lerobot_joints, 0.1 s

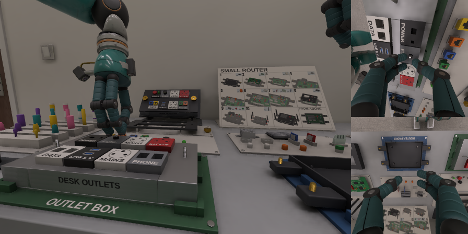R joints 127 85 -65 117 118 -104 -24, 414 -231 216, 0 0 -100, 0 100 0, 30, tips 0 -24 146, 12 23 147, -12 23 147. L joints 138 70 -107 109 -57 72 57, 449 153 69, -20 -11 -97, 98 0 -20, 9, tips 0 14 145, 12 -13 146, -12 -12 146. Torso joints 359. Base. Camera 184 10 134, 98 11 -16, 11 -99 0
{"right_j1.pos": 127.2, "right_j2.pos": 85.2, "right_j3.pos": -64.6, "right_j4.pos": 117.2, "right_j5.pos": 117.6, "right_j6.pos": -104.3, "right_j7.pos": -24.0, "right_grip.pos": 24, "right_thumb_x.pos": 0.0, "right_thumb_y.pos": -24.1, "right_thumb_z.pos": 145.6, "right_index_x.pos": 11.5, "right_index_y.pos": 23.5, "right_index_z.pos": 146.7, "right_middle_x.pos": -11.5, "right_middle_y.pos": 23.5, "right_middle_z.pos": 146.7, "left_j1.pos": 138.1, "left_j2.pos": 69.8, "left_j3.pos": -107.5, "left_j4.pos": 108.7, "left_j5.pos": -57.1, "left_j6.pos": 72.5, "left_j7.pos": 56.6, "left_grip.pos": 7, "left_thumb_x.pos": 0.0, "left_thumb_y.pos": 13.6, "left_thumb_z.pos": 145.3, "left_index_x.pos": 11.5, "left_index_y.pos": -12.9, "left_index_z.pos": 146.4, "left_middle_x.pos": -11.5, "left_middle_y.pos": -12.3, "left_middle_z.pos": 146.2, "t1.pos": 358.7, "forward.pos": 0.0, "left.pos": 0.0, "turn_left.pos": 0.0}

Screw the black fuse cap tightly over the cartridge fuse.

{"right_j1.pos": 127.2, "right_j2.pos": 85.2, "right_j3.pos": -64.6, "right_j4.pos": 117.2, "right_j5.pos": 117.6, "right_j6.pos": -104.3, "right_j7.pos": -24.0, "right_grip.pos": 24, "right_thumb_x.pos": 0.0, "right_thumb_y.pos": -24.3, "right_thumb_z.pos": 145.6, "right_index_x.pos": 11.5, "right_index_y.pos": 23.0, "right_index_z.pos": 147.0, "right_middle_x.pos": -11.5, "right_middle_y.pos": 23.0, "right_middle_z.pos": 147.0, "left_j1.pos": 139.8, "left_j2.pos": 69.0, "left_j3.pos": -107.4, "left_j4.pos": 106.8, "left_j5.pos": -55.7, "left_j6.pos": 73.6, "left_j7.pos": 62.2, "left_grip.pos": 17, "left_thumb_x.pos": 0.0, "left_thumb_y.pos": 20.0, "left_thumb_z.pos": 145.3, "left_index_x.pos": 11.5, "left_index_y.pos": -19.2, "left_index_z.pos": 146.0, "left_middle_x.pos": -11.5, "left_middle_y.pos": -19.4, "left_middle_z.pos": 146.2, "t1.pos": 358.7, "forward.pos": -0.1, "left.pos": 0.1, "turn_left.pos": 0.0}
